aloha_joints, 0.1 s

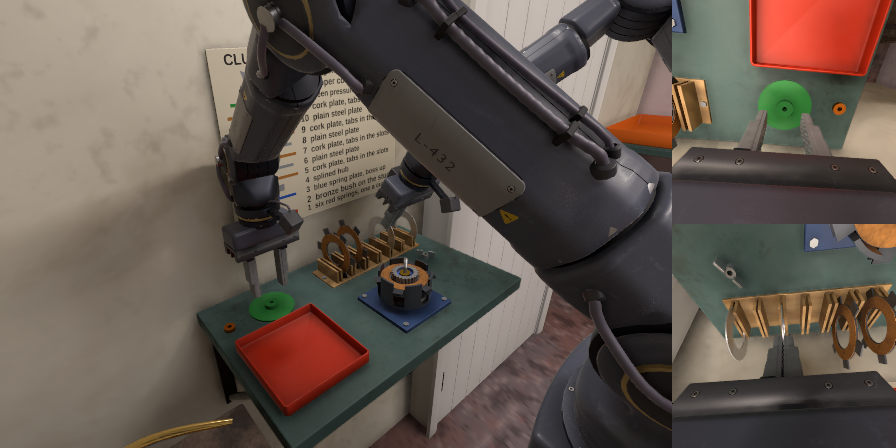R joints -25 55 13 88 110 -41 -106, 559 78 86, 49 7 -87, -15 99 0, 1. L joints 18 42 5 80 -28 56 10, 536 350 50, 0 0 -100, -15 99 -1, 41. Torso joints 470. Base. Camera 19 495 408, 79 -43 -43, -49 -87 -4
[0.318, 0.728, 0.092, 1.402, -0.483, 0.976, 0.167, 0.37, -0.438, 0.961, 0.235, 1.529, 1.926, -0.709, -1.855, 0.01, 0.470, 0.000, 0.000, 0.000]

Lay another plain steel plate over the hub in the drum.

[0.317, 0.728, 0.092, 1.402, -0.483, 0.975, 0.167, 0.37, -0.412, 0.903, 0.282, 1.541, 1.974, -0.731, -1.904, 0.00, 0.470, 0.000, 0.000, 0.000]
